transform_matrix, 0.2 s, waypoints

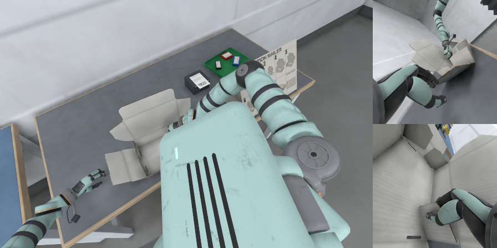R 505 -79 42, 19 -13 -97, 53 85 -1, 0, tips 16 34 104, 18 45 105, 6 41 104. L 448 318 77, 24 -51 -82, -35 75 -57, 30, tips 13 -18 104, 17 -60 105, 3 -61 105. Base. Camera 57 69 842, 49 -23 -84, -49 -87 -5
right matrix: -0.825 0.531 0.192 0.505 0.515 0.848 -0.127 -0.079 -0.230 -0.006 -0.973 0.042; gripper: 0.000; thumb: 0.016 0.034 0.104; index: 0.018 0.045 0.105; middle: 0.006 0.041 0.104
left matrix: -0.906 -0.350 0.240 0.448 -0.424 0.746 -0.513 0.318 0.000 -0.567 -0.824 0.077; gripper: 0.030; thumb: 0.013 -0.018 0.104; index: 0.017 -0.060 0.105; middle: 0.003 -0.061 0.105
base: 0.000 0.000 0.000

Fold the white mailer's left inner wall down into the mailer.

right matrix: -0.833 0.529 0.162 0.508 0.514 0.848 -0.129 -0.079 -0.206 -0.025 -0.978 0.040; thumb: 0.013 0.059 0.091; index: 0.016 0.027 0.095; middle: 0.004 0.033 0.099
left matrix: -0.909 -0.346 0.231 0.451 -0.416 0.753 -0.510 0.309 0.003 -0.560 -0.829 0.067; gripper: 0.041; thumb: 0.013 -0.011 0.104; index: 0.017 -0.068 0.105; middle: 0.003 -0.069 0.105
